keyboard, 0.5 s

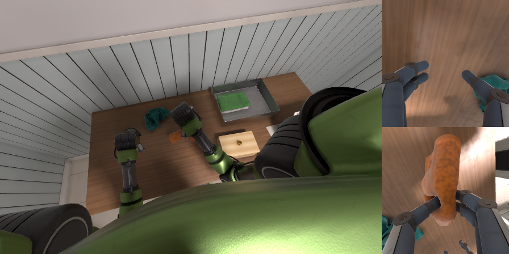R -29 692 295, 3 98 -21, 5 -21 -98, 10, tips 0 -13 144, 12 14 146, -12 13 146. L -296 764 253, 0 100 0, -41 0 91, 57, tips 0 38 146, 12 -36 147, -12 -37 147. Base. Camera 875, 0 90 43, 100 0 0

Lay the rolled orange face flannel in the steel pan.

R> a39 f19 s41 k4 q10 x10 L> f3 s11 e2 z2
